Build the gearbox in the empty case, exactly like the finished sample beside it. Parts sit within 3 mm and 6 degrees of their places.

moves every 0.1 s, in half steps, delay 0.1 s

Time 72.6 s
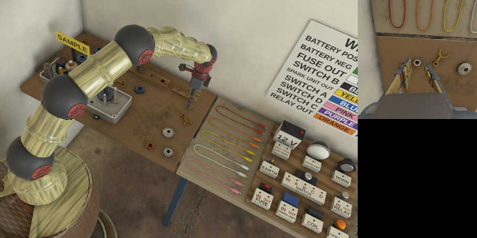C554 R563774480500600501464500407038e495650420

hold
hold
R497504499
R497512499
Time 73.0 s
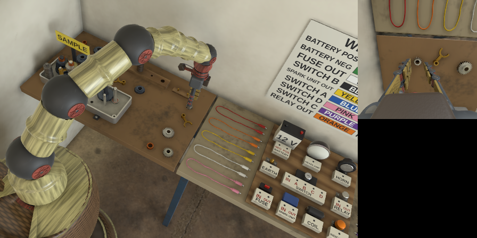C554 R562774480500600501464500407038e495650420

R497526497
R499530498
R497528497
R497518499
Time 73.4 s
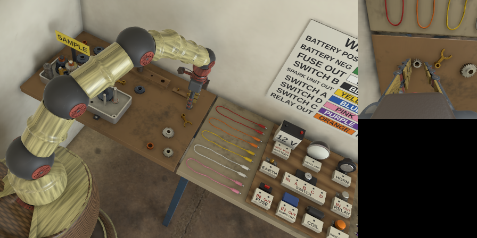C554 R562780480500600500464500407038e496653421

R497506499
hold
hold
R497496499500500500462
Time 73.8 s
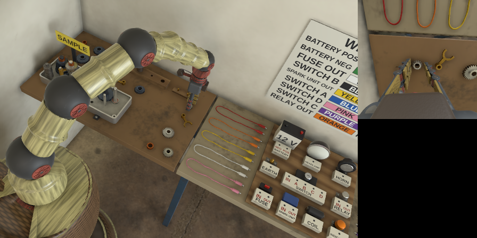C554 R562782480500600500464500407038e497654421

hold
hold
hold
hold
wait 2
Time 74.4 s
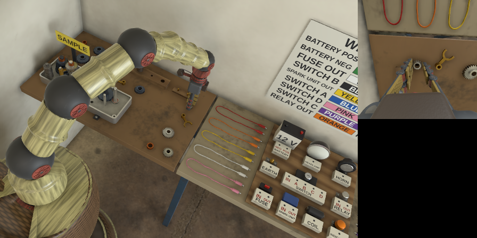C554 R562782480500600500464500407025e497654421

hold
hold
hold
hold
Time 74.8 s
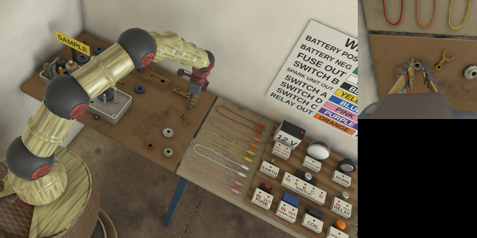C554 R562782480500600500464500407020e497654421

hold
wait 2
R496484499
R489468498
R467448497499502498500
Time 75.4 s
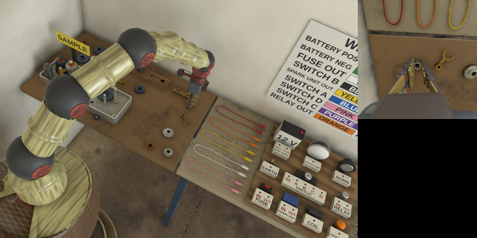C554 R562782480500600500464500407020e496654421

R443436494500504500500
R419432492500506500500
R406436490498506501500
R397444489498508501500
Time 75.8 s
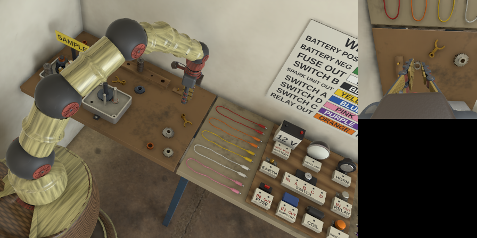C554 R552770479501600501462501407020e488643417

R396448492499510503500
R393452490499510503500
R393456490499508503500
R392456489501508502500
